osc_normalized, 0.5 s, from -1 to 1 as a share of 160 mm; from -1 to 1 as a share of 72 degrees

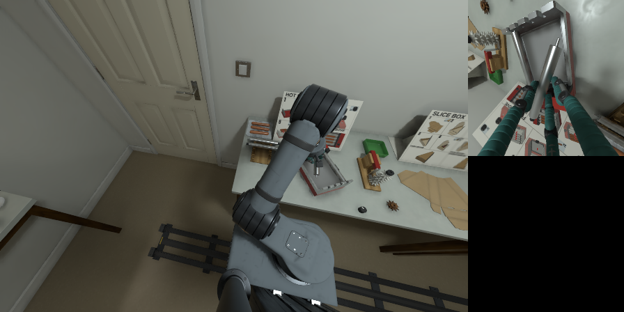R 504 -131 1008, 25 -45 -86, -79 42 -45, 37. Base. Camera 9 183 1674, 53 11 -84, 20 -98 0

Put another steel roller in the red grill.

[-0.095, -0.412, -0.083, -0.212, 0.126, 0.274, 0.64, 0.000, 0.000, 0.000]
